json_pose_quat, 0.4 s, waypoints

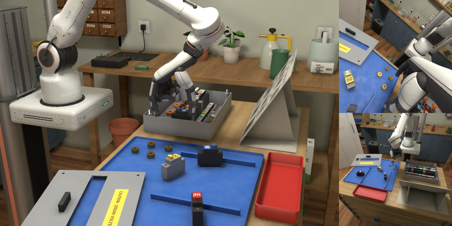R 554 -95 151, 12 0 -99, -99 -9 -12, 62, tips 22 10 177, 21 123 178, 9 62 106, -14 57 94, -30 55 85. Base. Camera 951 -1203 599, -32 87 -36, 94 34 -2
{"arm": {"position": [0.554, -0.095, 0.151], "rotation": [0.040, -0.738, 0.672, -0.044], "gripper": 0.062, "thumb": [0.022, 0.010, 0.177], "index": [0.021, 0.123, 0.178], "middle": [0.009, 0.062, 0.106], "ring": [-0.014, 0.057, 0.094], "little": [-0.030, 0.055, 0.085]}, "base": [0.000, 0.000, 0.000]}

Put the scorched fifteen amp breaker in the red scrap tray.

{"arm": {"position": [0.545, 0.050, 0.151], "rotation": [0.016, -0.722, 0.691, -0.021], "thumb": [0.022, 0.009, 0.177], "index": [0.022, 0.123, 0.179], "middle": [0.008, 0.062, 0.105], "ring": [-0.015, 0.057, 0.094]}}
